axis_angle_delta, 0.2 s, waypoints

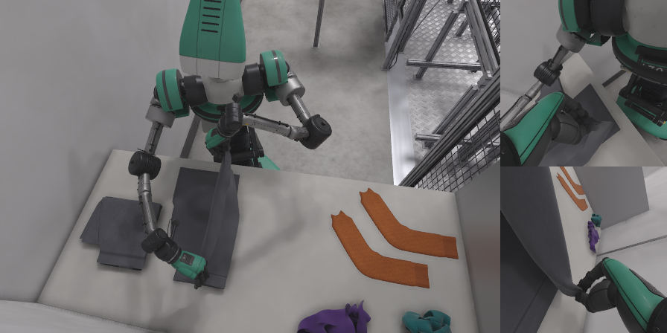R 714 -201 943, 41 -5 -91, 32 94 9, 1, tips 15 35 125, 22 51 126, 8 51 127, -12 47 122, -28 49 109. L 308 -42 1095, 6 17 -98, 35 92 18, 0, tips 16 -40 124, 22 -53 126, 4 -54 126, -13 -48 122, -28 -49 110. Base. Camera 895 21 1950, -50 2 -87, 17 98 -8

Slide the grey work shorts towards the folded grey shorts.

right position: 0.1 0.0 -0.2; rotation: -0.94 -0.09 -0.32 1.2; gripper: 0.1; thumb: 0.5 4.0 -2.2; index: -0.3 -2.4 -1.2; middle: -0.4 -1.4 -0.8; ring: 0.0 0.1 0.0; little: 0.0 0.1 0.0
left position: 0.0 0.3 -0.1; rotation: 0.87 0.49 -0.04 0.1; thumb: 0.5 -3.7 -2.1; index: -0.4 2.2 -1.1; middle: 0.0 1.1 -0.6; ring: 0.0 0.0 0.0; little: 0.0 0.0 0.0
base: -0.8 -2.2 0.0
